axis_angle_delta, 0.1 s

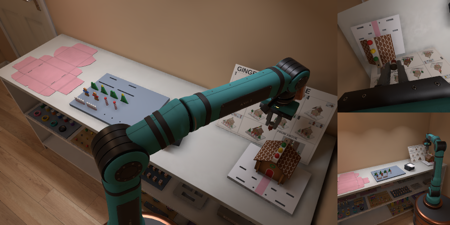R 472 -447 228, 1 1 -100, 40 91 1, 18. Camera -227 -277 959, 66 21 -72, 25 -97 -5

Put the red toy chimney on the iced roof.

position: -0.4 -6.1 -0.9; rotation: -0.91 0.40 -0.11 0.5; gripper: 0.0
